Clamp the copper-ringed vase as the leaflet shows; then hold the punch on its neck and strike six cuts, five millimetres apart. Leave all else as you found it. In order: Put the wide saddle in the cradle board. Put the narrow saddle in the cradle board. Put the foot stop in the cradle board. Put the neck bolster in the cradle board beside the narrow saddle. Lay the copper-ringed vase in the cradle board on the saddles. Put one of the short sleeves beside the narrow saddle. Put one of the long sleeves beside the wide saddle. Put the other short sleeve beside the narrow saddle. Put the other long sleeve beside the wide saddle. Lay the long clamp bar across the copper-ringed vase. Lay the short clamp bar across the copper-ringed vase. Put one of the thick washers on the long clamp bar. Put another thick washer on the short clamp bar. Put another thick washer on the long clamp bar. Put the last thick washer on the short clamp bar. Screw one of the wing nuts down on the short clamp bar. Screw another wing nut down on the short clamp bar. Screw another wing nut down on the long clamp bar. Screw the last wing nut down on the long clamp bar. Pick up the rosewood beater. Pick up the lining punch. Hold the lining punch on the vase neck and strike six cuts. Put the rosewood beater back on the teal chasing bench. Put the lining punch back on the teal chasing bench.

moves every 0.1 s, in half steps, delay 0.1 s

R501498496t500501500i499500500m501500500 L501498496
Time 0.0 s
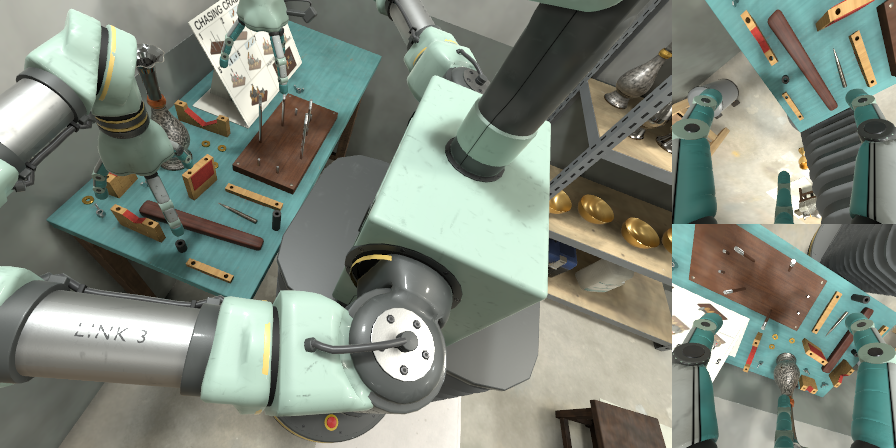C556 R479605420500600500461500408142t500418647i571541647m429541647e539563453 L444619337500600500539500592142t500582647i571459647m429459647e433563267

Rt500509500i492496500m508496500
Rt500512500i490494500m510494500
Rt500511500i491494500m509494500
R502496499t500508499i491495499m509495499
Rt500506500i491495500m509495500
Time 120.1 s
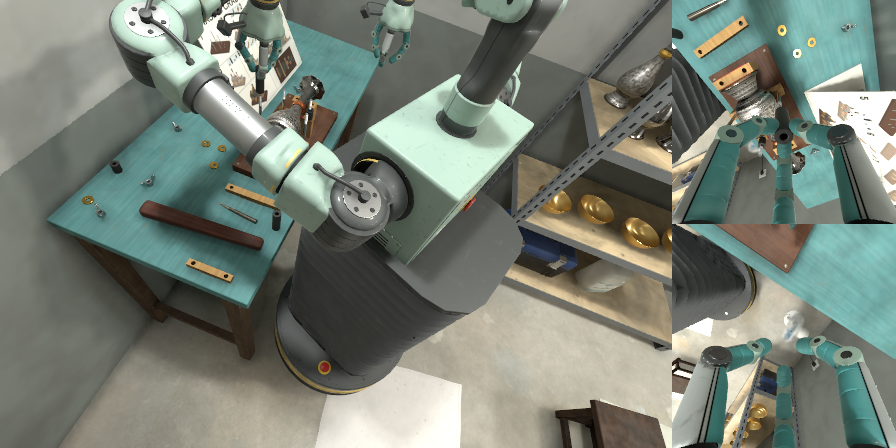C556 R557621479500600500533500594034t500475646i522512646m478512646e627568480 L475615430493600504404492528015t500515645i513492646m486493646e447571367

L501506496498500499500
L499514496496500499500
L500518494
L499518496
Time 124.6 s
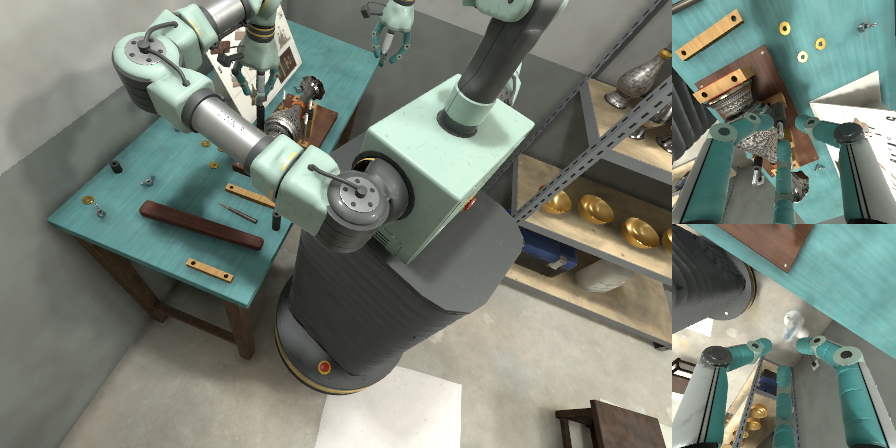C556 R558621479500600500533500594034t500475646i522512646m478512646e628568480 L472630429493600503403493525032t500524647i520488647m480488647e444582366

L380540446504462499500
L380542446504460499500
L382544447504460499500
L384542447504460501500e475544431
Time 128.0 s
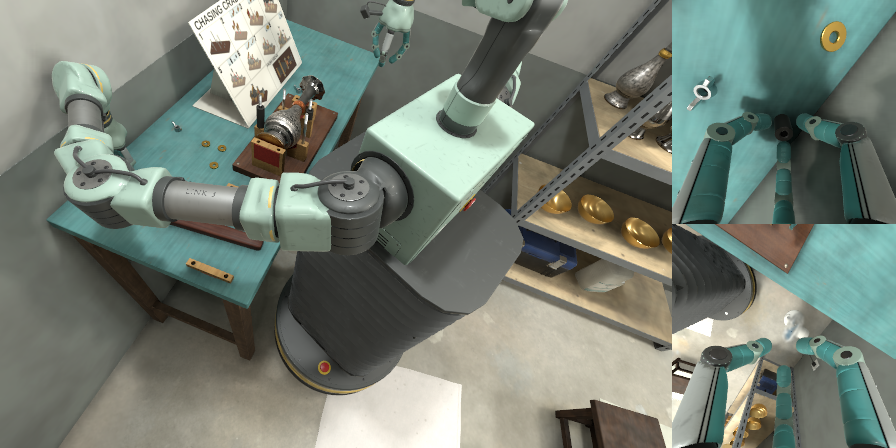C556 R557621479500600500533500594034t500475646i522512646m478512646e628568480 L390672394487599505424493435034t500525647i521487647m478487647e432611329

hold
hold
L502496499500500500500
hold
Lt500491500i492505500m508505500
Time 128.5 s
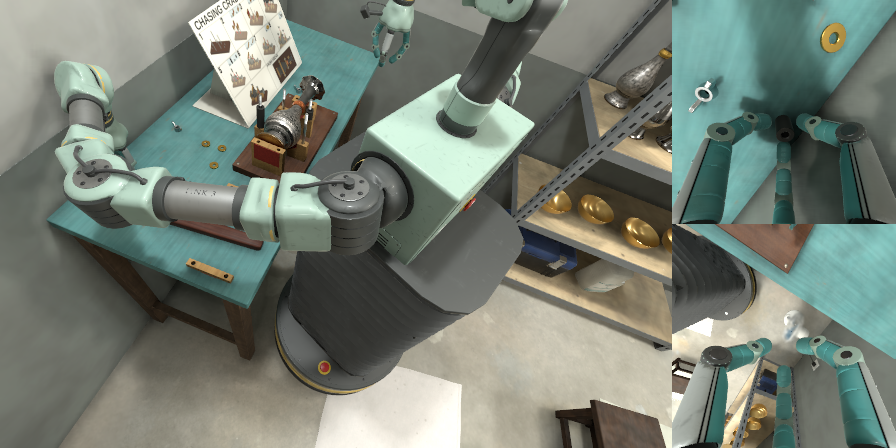C556 R557621479500600500533500594034t500475646i522512646m478512646e628568480 L390672394486599504424492436034t500525647i521487647m478487647e432610329

Lt500487500i489506500m511506500
Lt500488500i489506500m511507500
Lt500496498i494503497m506504497
Lt500492495i489507493m511507493
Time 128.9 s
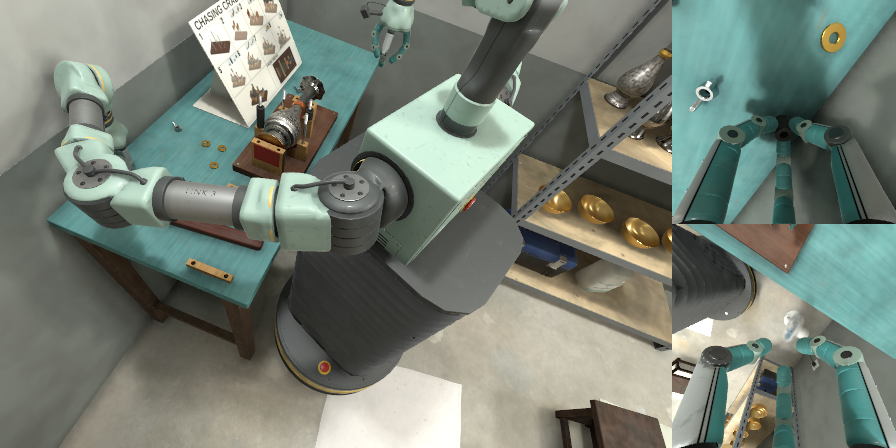C556 R557621479500600500533500594034t500475646i522512646m478512646e628568480 L390671394486599504424492436017t500515648i514492648m485491648e432610329

Lt500487492i483510488m517510488
Lt500486493m518510489
hold
hold
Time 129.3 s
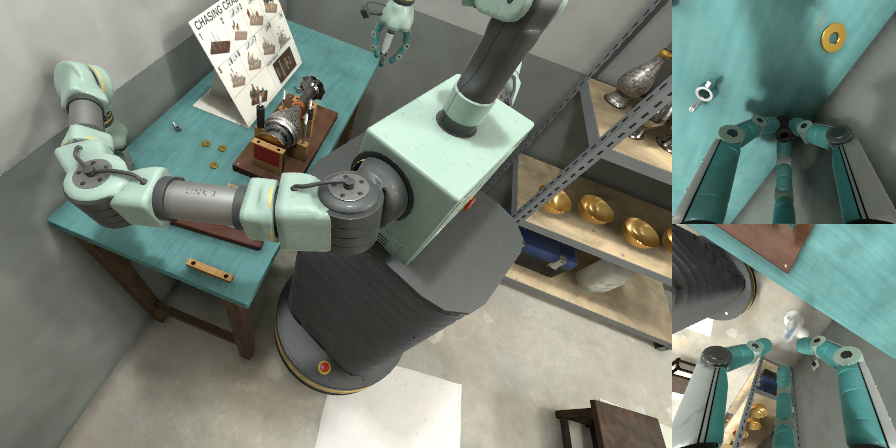C556 R557621479500600500533500594034t500475646i522512646m478512646e628568480 L390672394487599504424492436015t500515646i513493646m486492646e432610329

L501476498
L504454501500502500500
L519432515500510500500
L540428536500522500500
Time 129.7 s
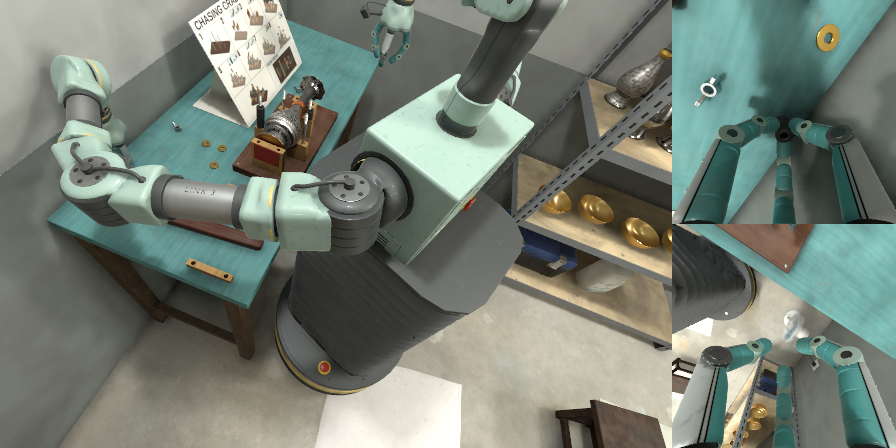C556 R557621479500600500533500594034t500475646i522512646m478512646e628568480 L390668394486599505423492436015t500515646i513493646m486492646e432609329

L565434559500538500500i483507490
L580446578501548498500
L590456587499554498500
L592460589499556498500
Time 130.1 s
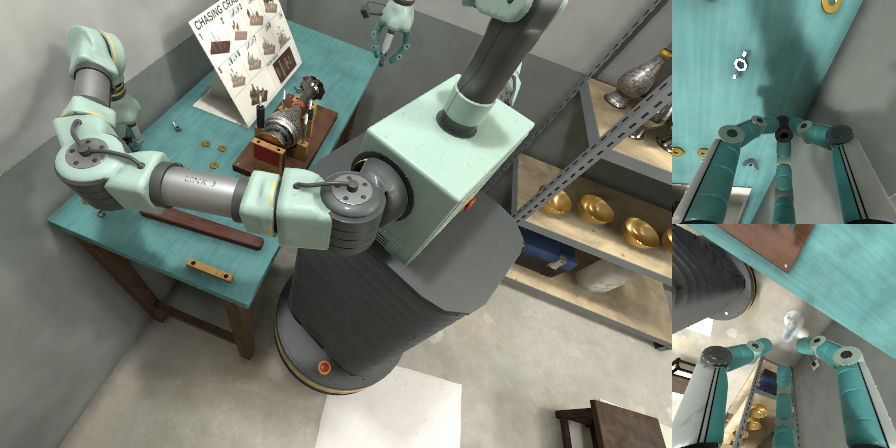C556 R557621479500600500533500594034t500475646i522512646m478512646e628568480 L400657404488599507412493454015t500515646i513493646m486492646e432603332

L594462590498556499500
L594462588500556500500
L594462588500556500500
L595460586501556498500
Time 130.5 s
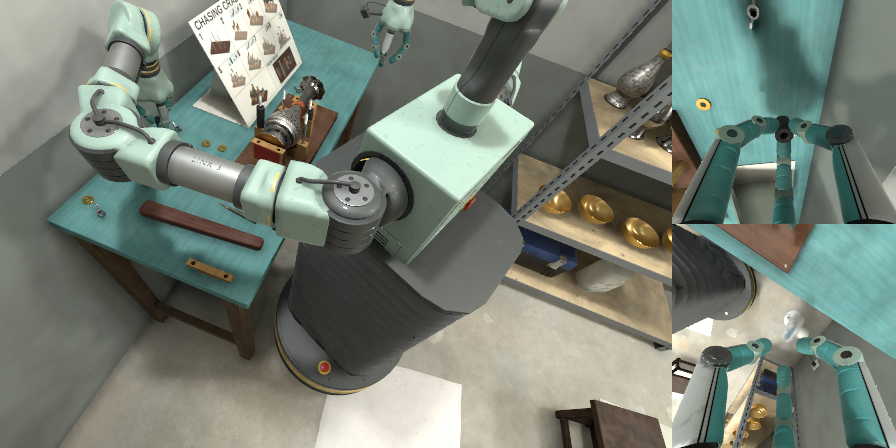C556 R557621479500600500533500594034t500475646i522512646m478512646e628568480 L416651420491599510401493485015t500515646i513493646m486492646e434599343

L600460581501558498500
L604460574501558498500
L612460562500558500500
L616460553500556500500
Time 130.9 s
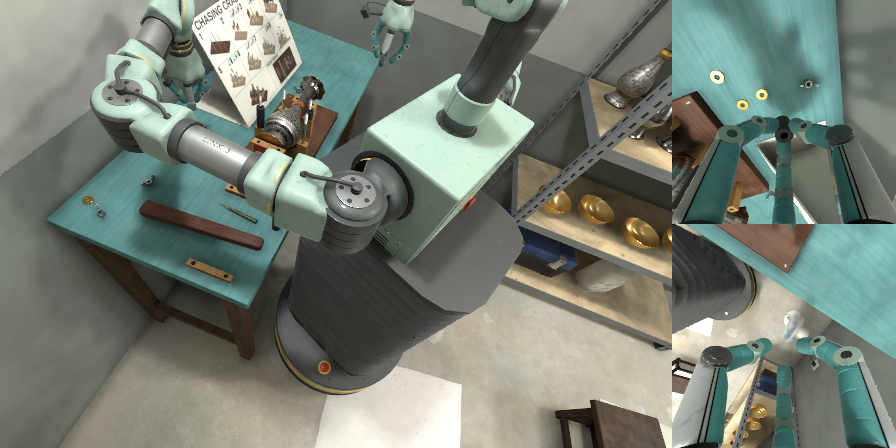C556 R557621479500600500533500594034t500475646i522512646m478512646e628568480 L433645434496599512402493519015t500515646i513493646m486492646e437594355

L621460541500556500500e528482555
L622460538500556500500
L623460534501556498500
L624460532501556498500
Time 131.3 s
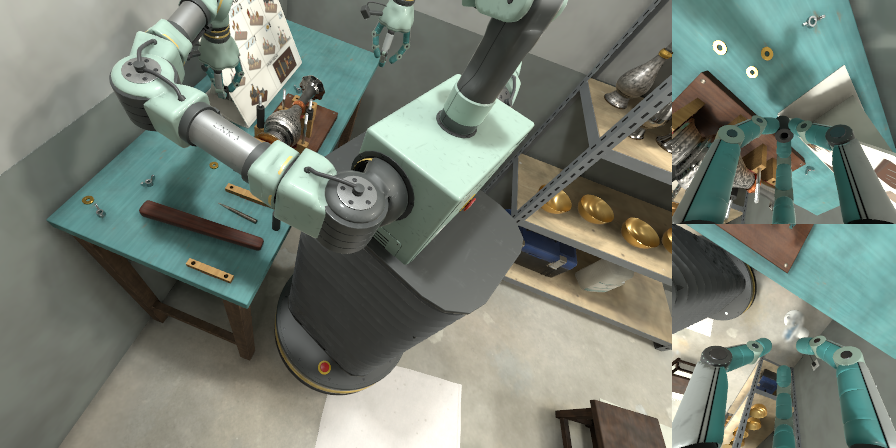C556 R558621479500600500533500594034t500475646i522512646m478512646e628568480 L453639442499599512413493550015t500515646i513493646m486492646e442590364

L624460532500556500500
L625462530500556500500i484507491m517511489
L620462531500554500500
L611468526498550499500
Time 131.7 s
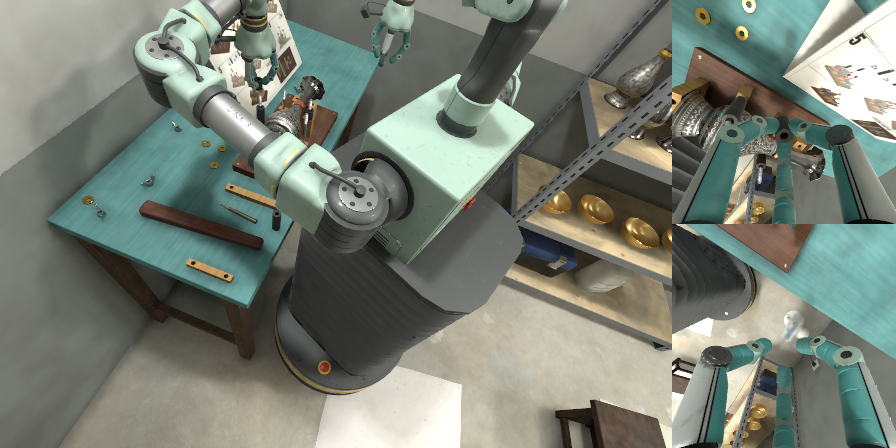C556 R558621479500600500533500594034t500475646i522512646m478512646e628568480 L475633448503599512434493575015t500515646i513493646m486492646e449585374

L585484521500538500500
L555502513500526500500
L528510505
hold
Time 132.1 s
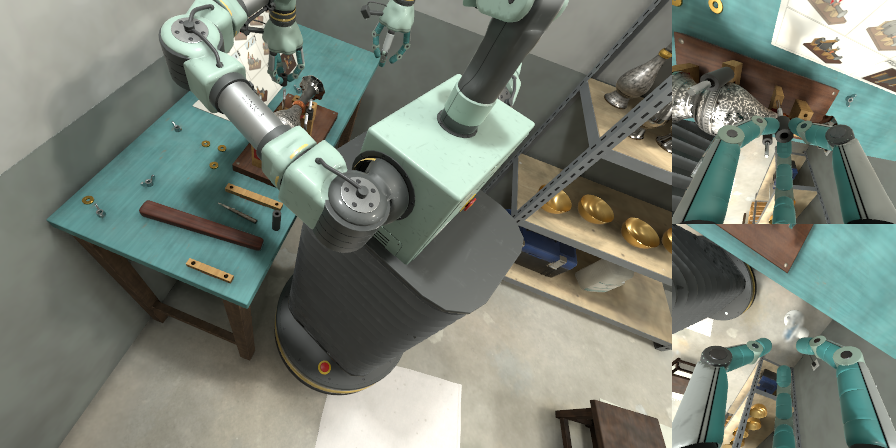C556 R558621479500600500533500594034t500475646i522512646m478512646e627568480 L488631451505599510452494587015t500515646i513493646m486492646e456582382

hold
hold
hold
L498504493501500496500
L496510493500500492500
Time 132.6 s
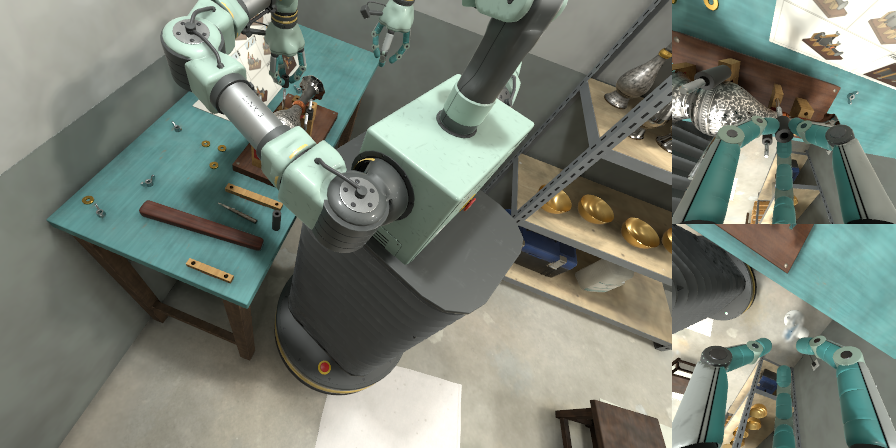C556 R557621479500600500533500594034t500475646i522512646m478512646e627568480 L489631452506599510453494588015t500515646i513493646m486492646e456583382

L494516492500500492500
L497516495
L499518496
L501520496
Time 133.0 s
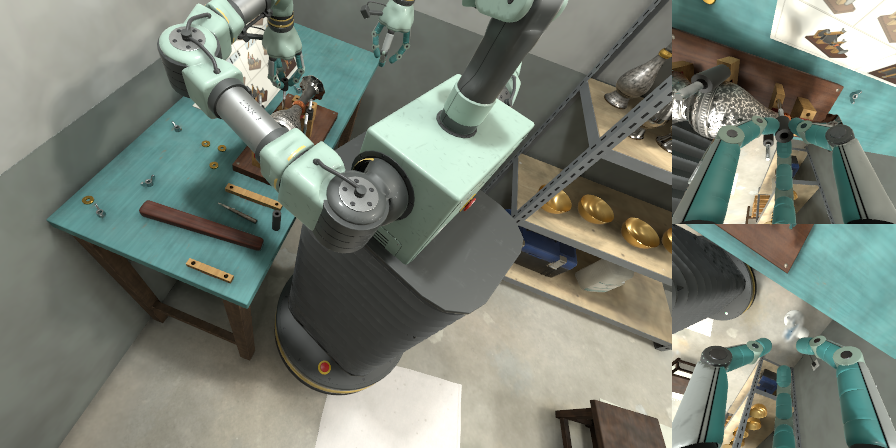C556 R557621479500600500533500594034t500475646i522512646m478512646e627568480 L489634451510599510453496588015t500515646i513493646m486492646e455585381

L501516496
hold
L499500496
hold
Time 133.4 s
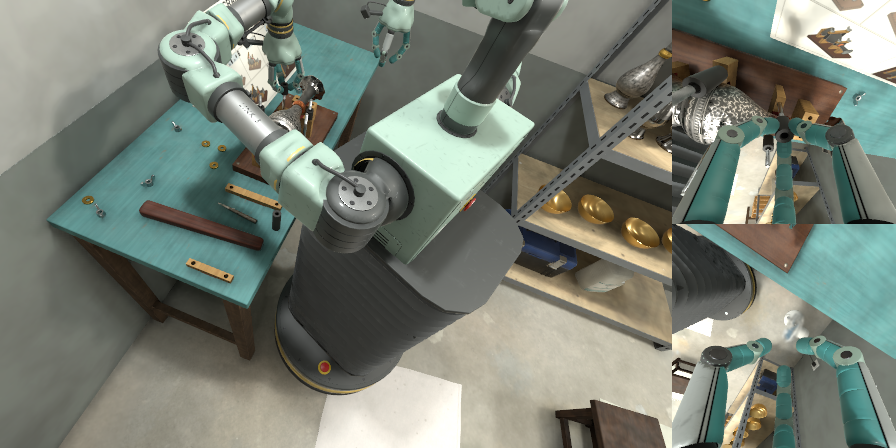C556 R558621479500600500533500594034t500475646i522512646m478512646e628568480 L489637451509599510453496588015t500515646i513493646m486492646e454588381

hold
hold
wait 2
L499496496
hold
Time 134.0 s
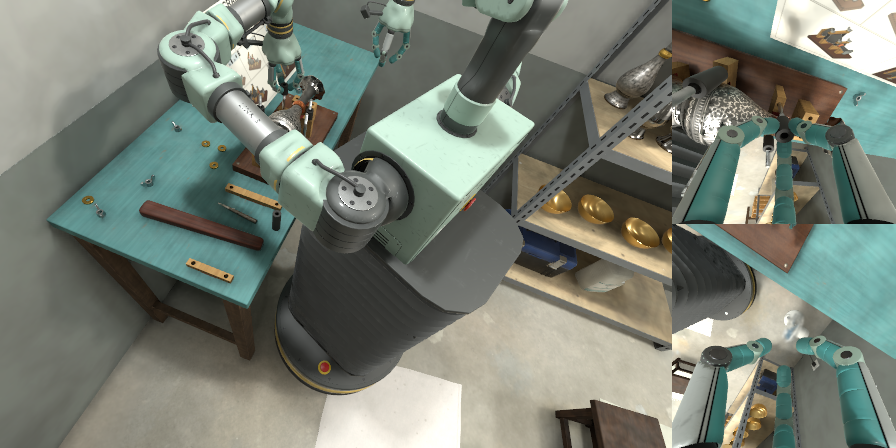C556 R558621479500600500533500594034t500475646i522512646m478512646e627568480 L489637451510599510453496588015t500515646i513493646m486492646e454588381

hold
L499518496
L499540496
L499556496
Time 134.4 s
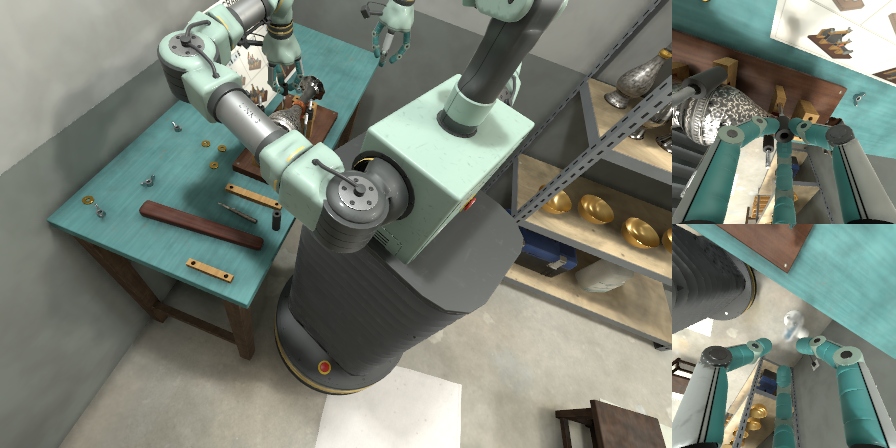C556 R558621479500600500533500594034t500475646i522512646m478512646e627568480 L489638451509599510453495588015t500515646i513492646m486492646e454588381

L499556496t499487493i485507492m519510489
L499546496e498542499
L499536496
L499522496
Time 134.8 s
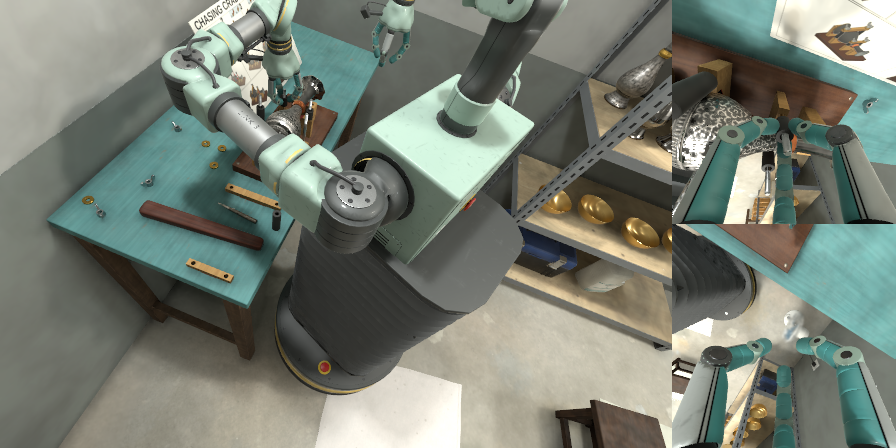C556 R558621479500600500533500594034t500475646i522512646m478512646e627568480 L489647451510599510453495588015t500514646i512492646m485492646e454594381

hold
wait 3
Lt500494497i492504496m510505495
Lt500501500i499500500m501500500
Lt500501500i501499500m499499500
